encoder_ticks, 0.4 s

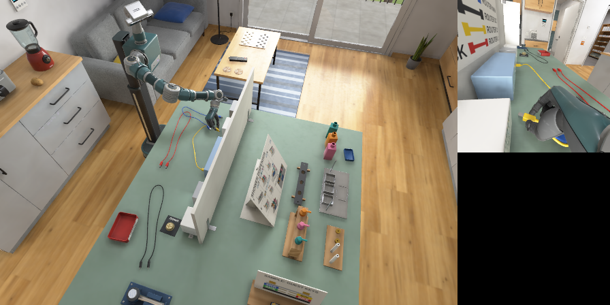R joints 82 24 -109 68 -129 105 -7, 648 -259 905, 42 -34 -84, -44 -89 14, 1, tips 15 34 124, 17 56 125, 6 43 72, -10 40 64, -21 39 57. Torso joints 722. Base. Camera 1109 -1419 2289, -18 57 -80, 96 30 -1
2983,2323,811,2824,584,3238,1969,1,15,34,124,17,56,125,6,43,72,-10,40,64,-21,39,57,722,0,0,2048

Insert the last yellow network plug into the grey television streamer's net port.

3102,2384,762,3004,677,3307,2029,0,17,52,118,19,39,118,6,44,67,-10,40,59,-21,39,54,721,0,0,2048
